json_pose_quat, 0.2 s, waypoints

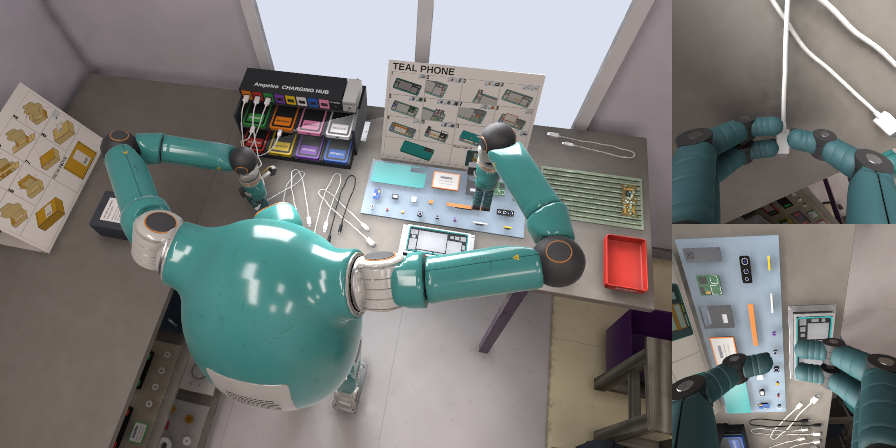R 360 -428 193, -1 1 -100, -100 -1 1, 18, tips 0 -18 129, 12 17 130, -12 17 131. L 328 184 20, -3 1 -100, -61 -79 1, 5, tips 0 11 129, 12 -9 129, -12 -12 130. Base. Camera -354 -322 1348, 44 18 -88, 21 -97 -9
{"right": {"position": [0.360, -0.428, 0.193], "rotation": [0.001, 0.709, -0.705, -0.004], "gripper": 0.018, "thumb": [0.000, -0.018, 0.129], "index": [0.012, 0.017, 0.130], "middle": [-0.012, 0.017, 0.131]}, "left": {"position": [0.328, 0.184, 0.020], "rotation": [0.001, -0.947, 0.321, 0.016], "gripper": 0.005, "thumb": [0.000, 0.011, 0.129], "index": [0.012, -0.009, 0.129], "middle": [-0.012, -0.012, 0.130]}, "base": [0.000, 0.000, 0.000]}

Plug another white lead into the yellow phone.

{"right": {"thumb": [0.000, -0.019, 0.129]}, "left": {"position": [0.323, 0.217, 0.024], "rotation": [0.000, -0.947, 0.320, 0.015], "gripper": 0.000, "thumb": [0.000, 0.000, 0.122], "index": [0.012, -0.001, 0.125], "middle": [-0.012, -0.002, 0.125]}}
